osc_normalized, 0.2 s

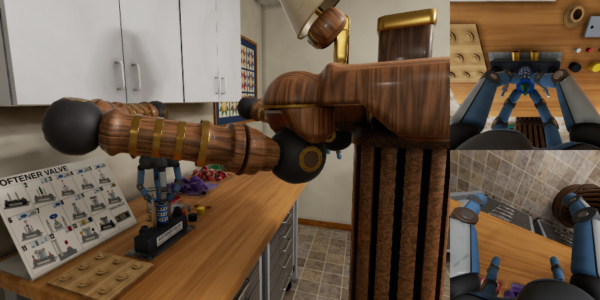R 248 -723 1133, 0 0 -100, 25 97 0, 195, tips 0 -110 179, 109 0 179, 0 109 179, -109 0 179. L 574 147 1103, 0 0 -100, 77 -63 0, 35, tips 0 28 178, 27 0 178, 0 -26 178, -27 0 178. Base. Camera -104 876 1411, 50 -85 -15, -87 -50 -3

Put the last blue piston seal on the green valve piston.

[0.000, 0.000, 0.000, 0.000, 0.000, 0.000, -1.00, 0.000, 0.000, 0.000, 0.000, 0.000, 0.000, 0.000, 0.000, 0.000, 0.000, 0.000, 0.000, 0.000, 0.000, 0.000, 0.001, 0.000, -0.007, 0.65, 0.000, 0.068, 0.026, 0.101, -0.002, 0.051, 0.000, -0.095, 0.050, -0.104, 0.005, 0.053, 0.000, 0.000, 0.000]
